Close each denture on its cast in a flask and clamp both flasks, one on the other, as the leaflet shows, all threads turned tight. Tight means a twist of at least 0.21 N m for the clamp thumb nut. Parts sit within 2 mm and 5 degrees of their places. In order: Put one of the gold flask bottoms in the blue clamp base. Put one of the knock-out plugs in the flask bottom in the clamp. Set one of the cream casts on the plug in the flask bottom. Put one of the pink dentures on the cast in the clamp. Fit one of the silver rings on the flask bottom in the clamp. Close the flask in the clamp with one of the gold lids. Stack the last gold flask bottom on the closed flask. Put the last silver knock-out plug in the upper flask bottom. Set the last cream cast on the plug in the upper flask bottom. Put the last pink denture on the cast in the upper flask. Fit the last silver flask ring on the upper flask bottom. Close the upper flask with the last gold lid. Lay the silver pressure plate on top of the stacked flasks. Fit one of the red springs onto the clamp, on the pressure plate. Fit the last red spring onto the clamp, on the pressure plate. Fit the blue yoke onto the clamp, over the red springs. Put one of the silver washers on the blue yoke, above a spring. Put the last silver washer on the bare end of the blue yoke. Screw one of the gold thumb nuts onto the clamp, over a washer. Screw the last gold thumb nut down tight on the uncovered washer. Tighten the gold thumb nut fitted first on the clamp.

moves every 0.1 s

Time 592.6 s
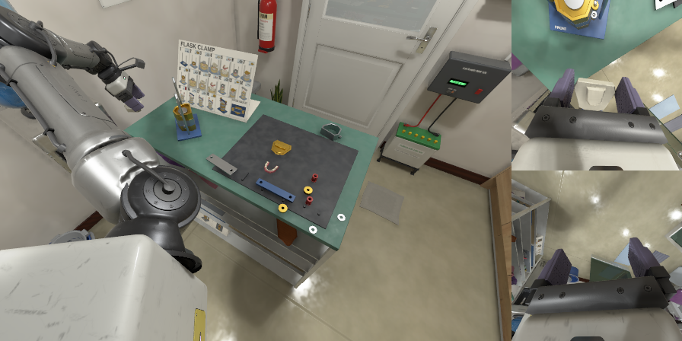C552 R586600161500600500512500401094e532565100 L388621427534594510529500404067e396544351 E583553

L537525544e523532534
L541523538
L543520531
L545517526
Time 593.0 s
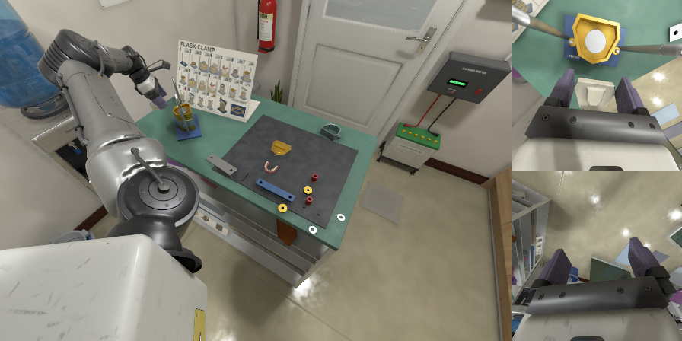C552 R586600161500600500512500401094e532565100 L404631443533594510530500405067e406556365 E583553

L544514520
L540512515
L528512509
L515511505
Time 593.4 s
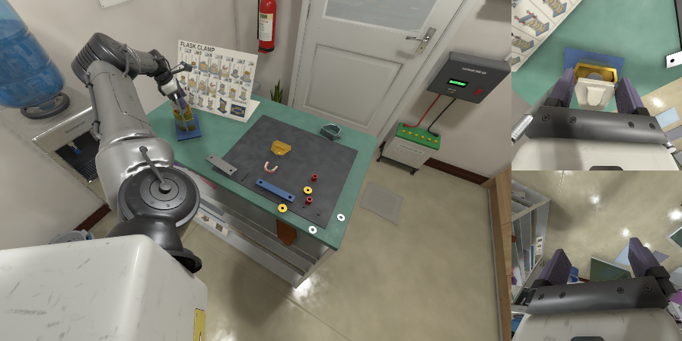C552 R586600161500600500512500401094e532565100 L421637450533594511530500405067e415560371 E583553

L505507502
hold
hold
hold
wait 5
